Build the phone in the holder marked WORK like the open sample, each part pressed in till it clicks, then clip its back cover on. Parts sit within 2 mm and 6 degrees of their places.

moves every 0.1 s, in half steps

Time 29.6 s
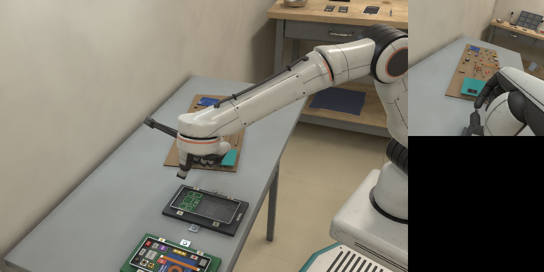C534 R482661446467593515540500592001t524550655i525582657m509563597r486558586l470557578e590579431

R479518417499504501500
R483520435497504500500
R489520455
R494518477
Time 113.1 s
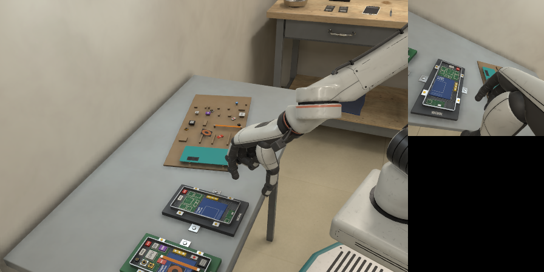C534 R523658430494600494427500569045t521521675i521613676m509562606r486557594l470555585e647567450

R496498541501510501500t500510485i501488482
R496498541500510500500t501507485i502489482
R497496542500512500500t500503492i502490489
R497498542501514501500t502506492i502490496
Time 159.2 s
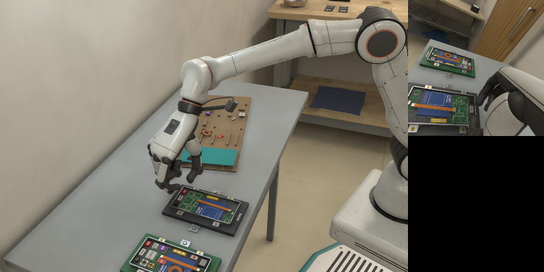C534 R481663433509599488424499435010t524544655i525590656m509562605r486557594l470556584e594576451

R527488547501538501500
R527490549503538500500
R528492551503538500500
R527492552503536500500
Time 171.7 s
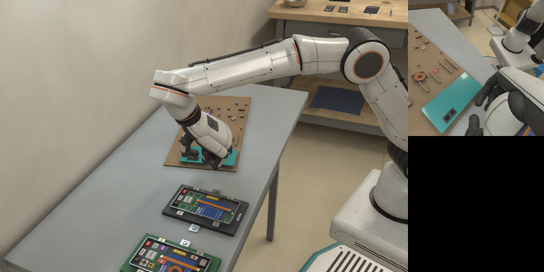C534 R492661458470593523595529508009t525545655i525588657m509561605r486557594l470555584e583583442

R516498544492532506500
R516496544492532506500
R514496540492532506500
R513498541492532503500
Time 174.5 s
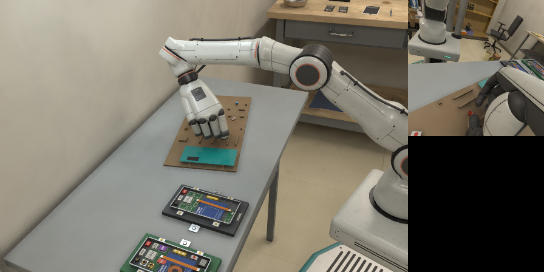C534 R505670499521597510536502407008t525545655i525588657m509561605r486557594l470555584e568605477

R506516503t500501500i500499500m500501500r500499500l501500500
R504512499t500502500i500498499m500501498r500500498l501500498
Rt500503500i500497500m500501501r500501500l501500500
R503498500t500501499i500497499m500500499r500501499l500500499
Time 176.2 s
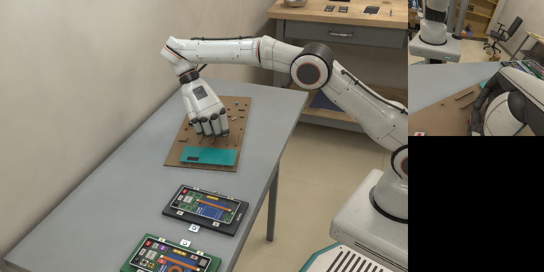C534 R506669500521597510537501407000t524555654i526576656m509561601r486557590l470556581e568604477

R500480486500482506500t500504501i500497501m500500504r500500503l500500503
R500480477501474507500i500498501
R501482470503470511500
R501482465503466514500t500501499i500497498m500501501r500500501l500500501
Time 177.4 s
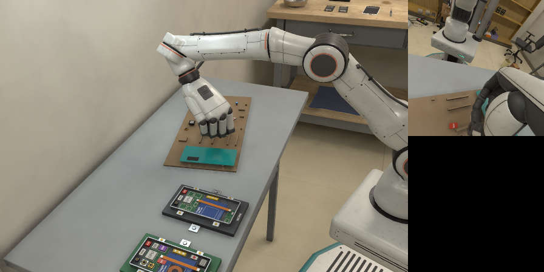C534 R504664491505599516562509422000t524556654i527575657m509562598r486558587l470557578e573595468

R503484500501494501500t500484501i498518500m499501505r499501505l501498504
R501490501501486501500t500483502i498519500m500501505l501498504
R501494501503478503500i498512500r500500503l501499504
R501496504507472504500t500495500m500500502r500500502l500500502
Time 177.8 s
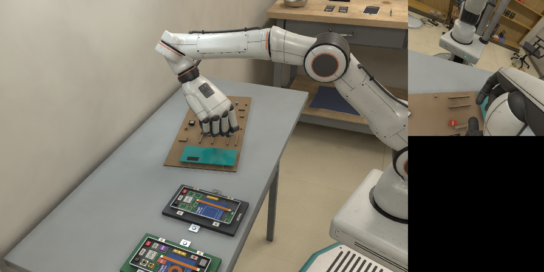C534 R504662492501598518571512431018t524539656i524594657m509563603r486558592l470555583e573594466

R503494503510468507500t500499499m500499502r500499502l500500502
R503496503510468510500
R501496504511466511500
R501496504514466511500
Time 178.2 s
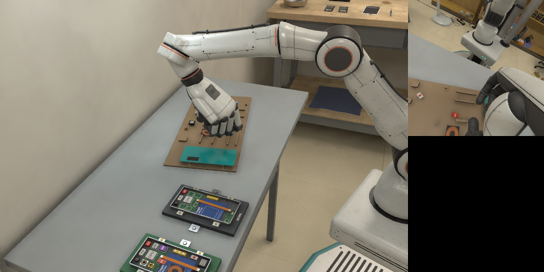C534 R503662493490597524584521449018t524539655i524594657m509562605r486557594l470555585e578588461

R501496504516468510500m500500501
R500496506516468510500
R500496506516468507500
R500498506516466507500
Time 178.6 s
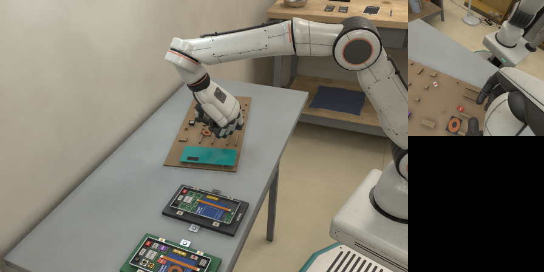C534 R502661495475592532592532478018t524539655i524594657m509562606r486557594l470555585e585582456

R500498506516468504500
R500498506516470501500
R499500507516468499500
R497500508514468497500
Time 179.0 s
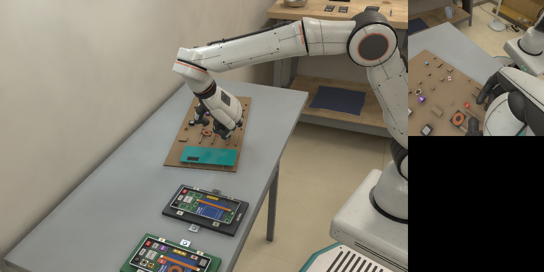C534 R500661497466587535594534505018t524539655i524595657m509562606r486557594l470555585e590578452

R497498508513470496500
R497498508511470494500
R497500508513468493500
R497500508511468492500
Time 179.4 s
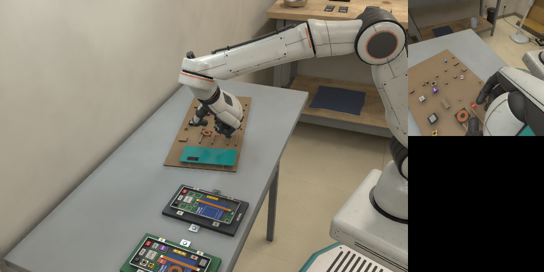C534 R499662498462586534591528530018t524539655i524595657m509562606r486557594l470555585e593576450

R497500508510468490500
R496500510510468490500
R496502510510468490500
R497500508508468489500
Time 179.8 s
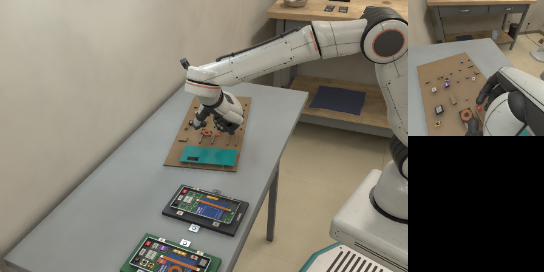C534 R498662500461587531584519551018t524539655i524595657m509562606r486557594l470555585e596575449

R496500510507468487500
R497502511506468489500
R497504511504468490500
R496502510504468490500
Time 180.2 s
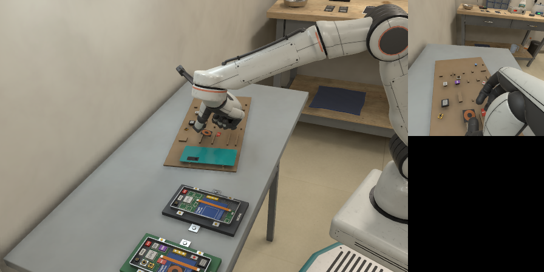C534 R496663502462589524568509573018t524539655i524595657m509562606r486557594l470555585e598574449

R496502510503466489500
R496504510501466490500
R499506510500468492500
R499506510501466493500
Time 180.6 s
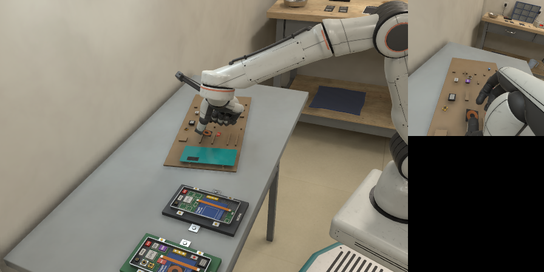C534 R495665504465592516547503588018t524539655i524595657m509562606r486557594l470555585e602572449

R499508510500466494500
R499508507500468497500
R500508506501474499500
R501508504500480500500
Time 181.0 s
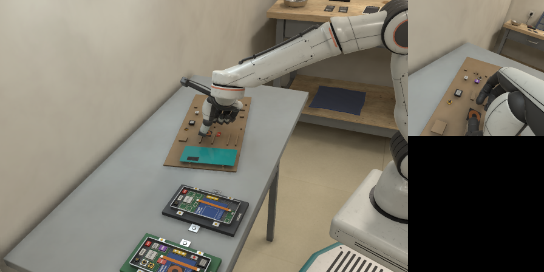C534 R494667505465593508526502596018t524539655i524595657m509562606r486557594l470555585e607570450

R503508503500488500500
R501510501
R501508501
hold
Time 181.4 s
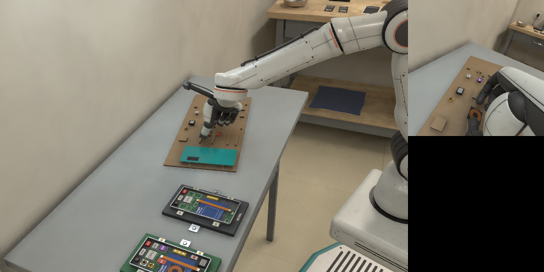C534 R494669505464593507523502597018t524539655i524595657m509562606r486557594l470555585e607570450

R503498500
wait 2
R503502500499500501500
R503506500
R503508500
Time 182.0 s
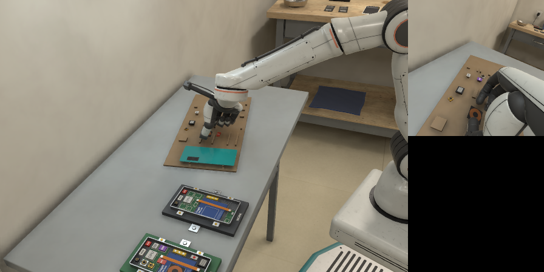C534 R494670505464593506523502597018t524539655i524595657m509562606r486557594l470555585e607570450

R503510500
R503508500
R501504501
hold
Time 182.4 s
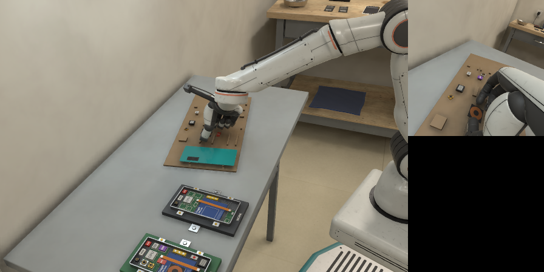C534 R494672505464593506523502597018t524539655i524595657m509562606r486557594l470555585e606571450

R503500500
R503498500
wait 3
Rt500503500i500497500
Rt500505500i500495500
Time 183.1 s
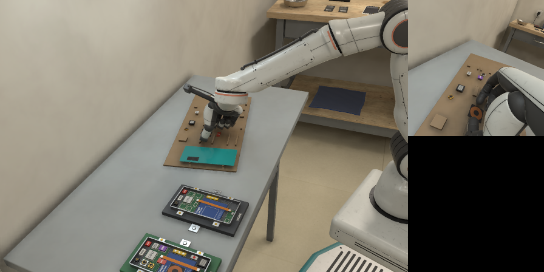C534 R494672505464593506523502597017t524539655i524594657m509562606r486557594l470555585e606571450

hold
Ri501495500
R503500500t500502500i501495500
Ri501495500
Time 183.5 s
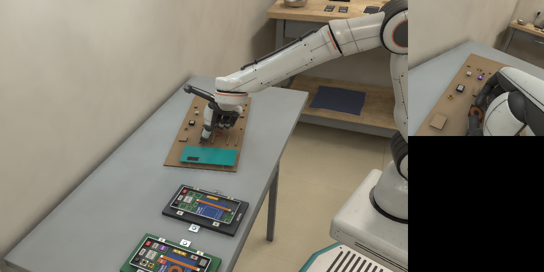C534 R494672505464593506523502597010t524544655i525588658m509562606r486557594l470555585e606571450

Rt500499499i500497499m500500499r500500499l500501499
Rt500502498i500496498m500500496r500501496l501501497
Rm500499495r500500496l501501496
Rm500500495r500500496
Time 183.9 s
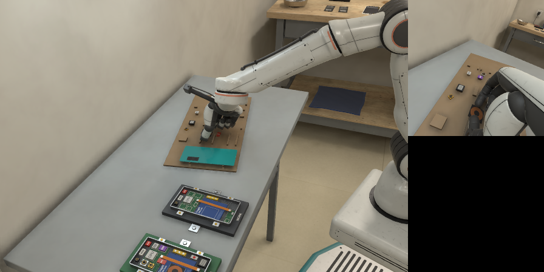C534 R494673505464593506523502597010t524543654i525587657m509562601r486557590l470556581e606571450

R501496501m500500496r500501496l500501497
R501490501m500501497l500501497
R503486500m500500498r500501497
R503480500
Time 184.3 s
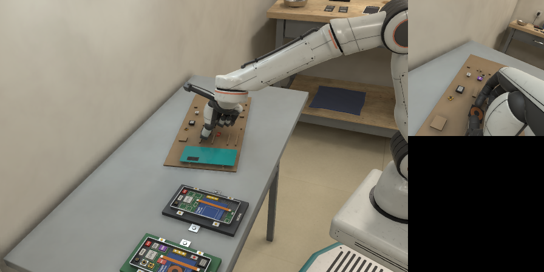C534 R494671505464593506523502597010t524543654i525587657m509562598r486558587l469557578e607570450

R503476494
R501472476499502499500
R501468453499504496500
R501466425500506492500
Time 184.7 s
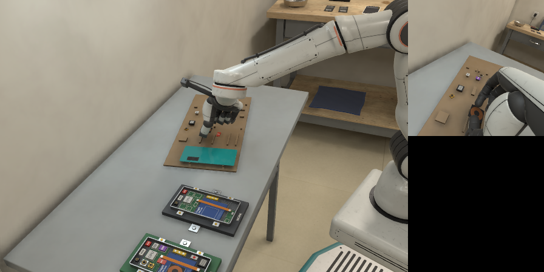C534 R494665500465594506525502597010t524543654i525587657m509562597r486558586l469557578e609570449

R503472407499506490500
R503478395499506490500
R503484393496506490500
R504490391496506490500
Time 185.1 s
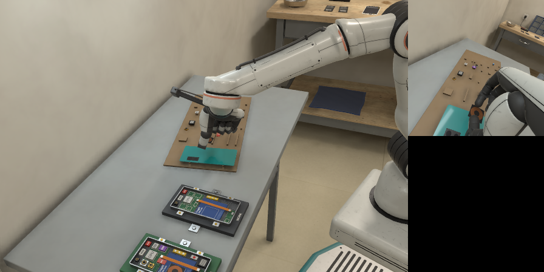C534 R495660475473596507530501595010t524543654i525587657m509562597r486558586l469557578e607570444

R503492390496506490500
R503496393496506490500
R503498390496506490500
R504502391496506490500
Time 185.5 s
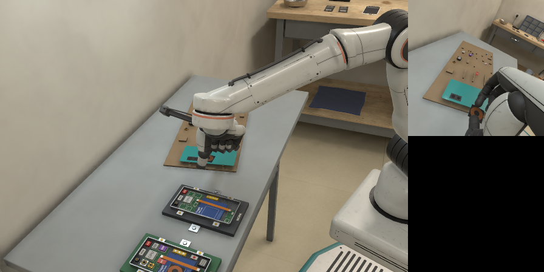C534 R496660452480598507535500594010t524543654i525587657m509562597r486558586l469557578e600573438

R504504391494506492500
R503508390494506492500
R501510394494504492500
R503516401496504490500
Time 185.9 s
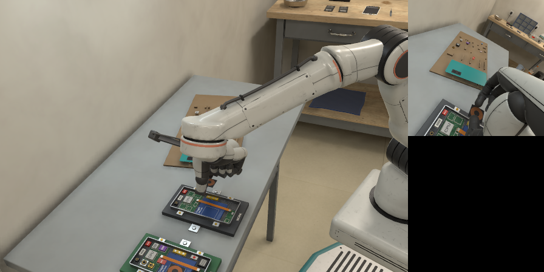C534 R496661429486599506539500592010t524543654i525587657m509562597r486558586l469557578e593578430

R503518409494506492500
R503522429494506492500
R503522452496504493500
R501520476
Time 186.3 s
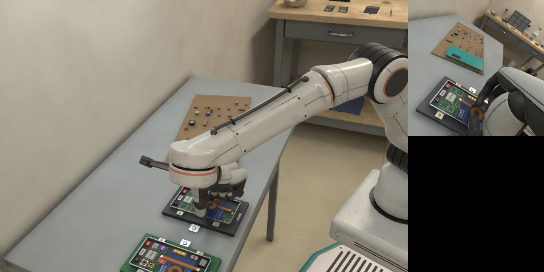C534 R497666415492600505543499590010t524543654i525587657m509562597r486558586l469557578e585584423

R500514494497500500500
hold
hold
hold
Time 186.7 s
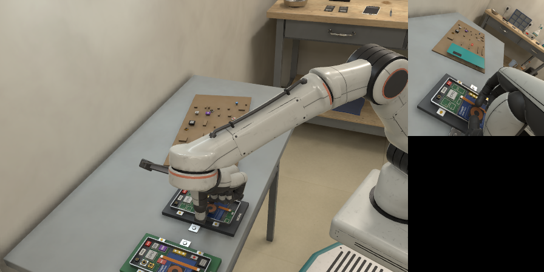C534 R497668415492600504543500590010t524543654i525587657m509562597r486558586l469557578e585585422

hold
hold
hold
R501500501
R503500503
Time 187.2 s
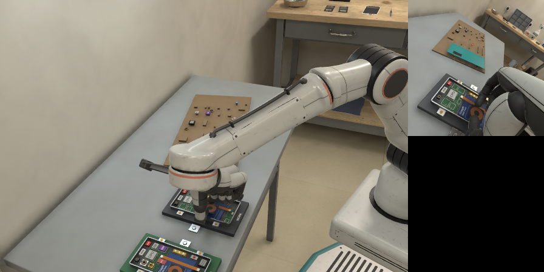C534 R497668415492600503543500590010t524543654i525587657m509562597r486558586l469557578e585585422

hold
R501498501
hold
hold
R501500501499498499500
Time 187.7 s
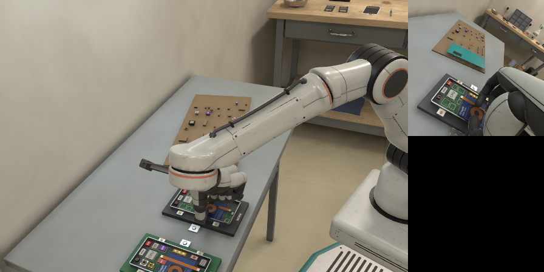C534 R497668415492600503543500590010t524543654i525587657m509562597r486558586l469557578e585584422

R500504500497496497500
R499506501497496497500
R501504501
R501502501
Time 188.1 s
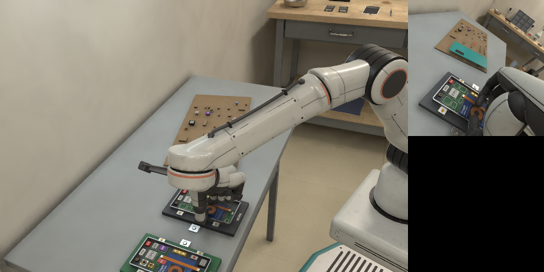C534 R496669415494600502541501591010t524543654i525587657m509562597r486558586l469557578e584585423

hold
hold
hold
Rt500502500
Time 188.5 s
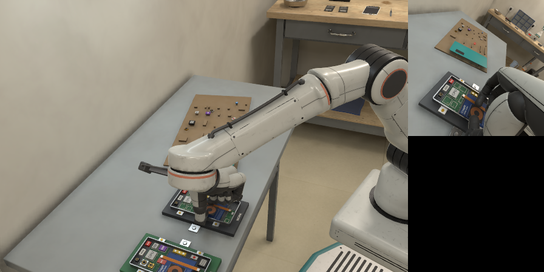C534 R496669415494600502541501591010t524543654i525587657m509562597r486558586l469557578e584585423

Rt500501500i500499500
Rt500499500i500501500
Rt500498500i500502500
Rt500497500i500503500
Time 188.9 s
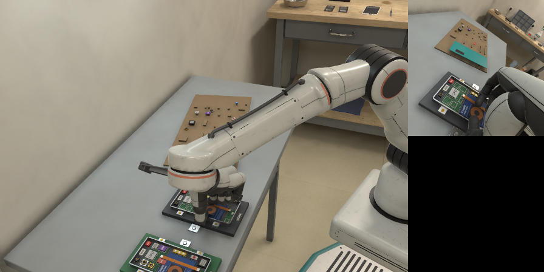C534 R496669415494600502541501591011t524542655i525588657m509562597r486558586l469557578e584585423

Rt500497500i500503500
Ri499505500m500500502r500500502l500499502
Rm500500505r500500503
Rt500501500i499502500m500500506l500500502
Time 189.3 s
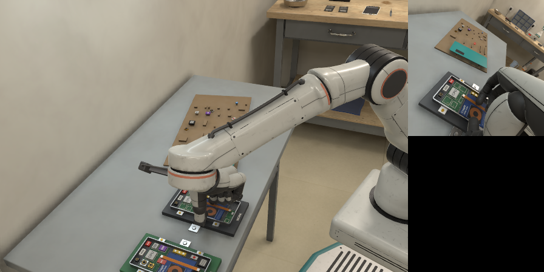C534 R496669415494600502541501591016t524540655i524593657m509562599r486558588l469556580e584585423

Rt500501500m500500505r500500503l501500502
R501496501m500500503r500500503l501500502
R503486500m500500502r500500503l500500502
R503478500r500500503l500500502
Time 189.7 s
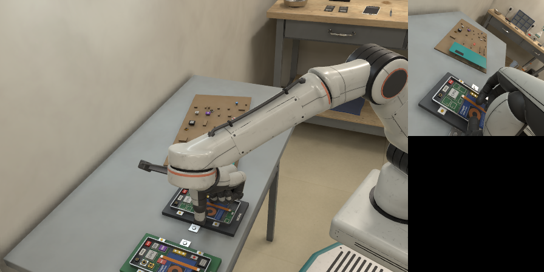C534 R496668415494600502541501591015t524541655i524593657m509561605r486558592l469556582e585585423

R501482501r500499502l500500502
R501494501
Rl501499501
Rl501499501
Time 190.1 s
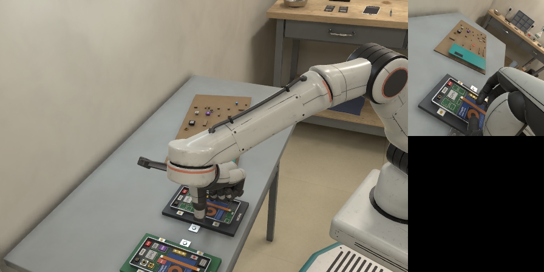C534 R496666415494600502541501591015t524541655i524593657m509561605r486557593l469556584e585584423

R504498504t500503500i500496499
R506498517500502500500t500505500i501494500
R509498534
R513498555500504500500
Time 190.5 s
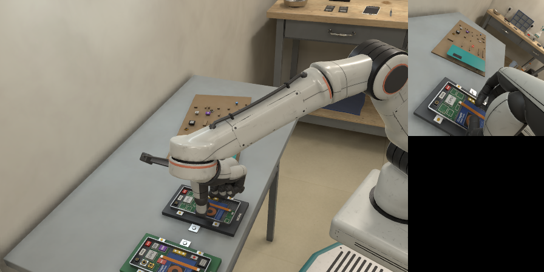C534 R498666420494600502542501591008t524545655i525588657m509561605r486557594l470555585e586583424

R518496578501508501500t500502500
R521494595501508504500
R524492603501510504500t500499499i500497498
R526492607503510503500t501504497i501492496m500500497r500501497l500501497
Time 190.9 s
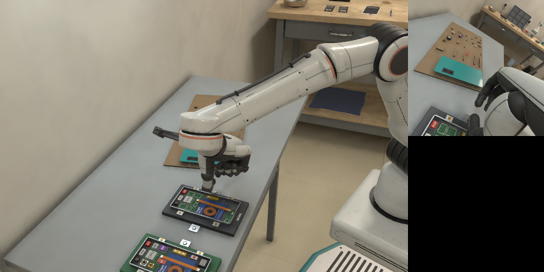C534 R502665440491600503548502588007t524546654i525586656m509561605r486557593l470555585e592577433

R526492605504510501500t500501499i500497499m500501500r499500500l500500499
R526492605504512501500t501506499i501496499m500500497r500501497l500500498
R524492606504514504500t500499502i499504502m500500502r500500502l500500502
R524492609504514504500
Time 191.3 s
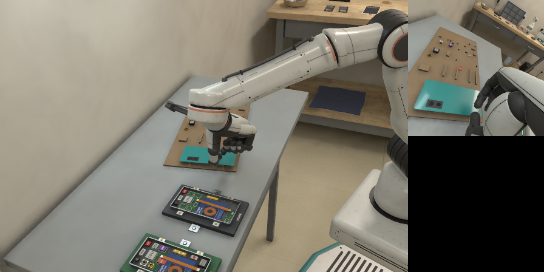C534 R507664464489599505555502583002t525549654i526584656m509561604r486557592l469556584e598574440

R526492607506512503500
R526492607506512503500
R526492605506514503500
R526494607506516503500t500499500
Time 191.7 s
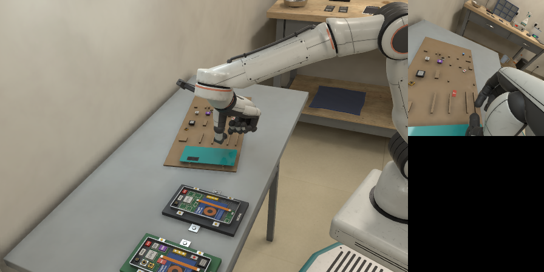C534 R511663484487599508562502579005t525547655i525586656m509562605r486557594l469556585e602572446

R524496606506514503500
R524498606507514504500
R526502605507516504500
R524508600507518504500
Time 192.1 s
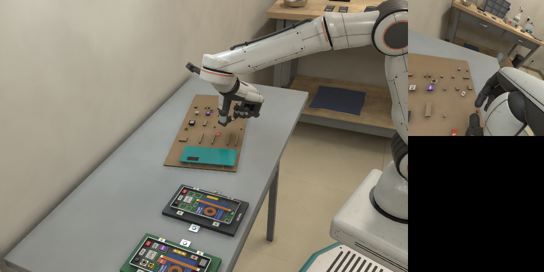C534 R517663510485598513571501570006t525547654i525586656m509562605r486557594l469556585e603572452

R520512588506516503500
R514518568506512503500
R511520545506510503500
R507518521
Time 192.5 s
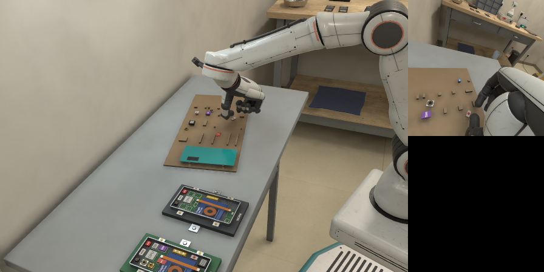C534 R519667523485597516577501564006t525547654i525586656m509562605r486557594l469556585e600573456

R503512506503502500500
R500506500
hold
hold
hold
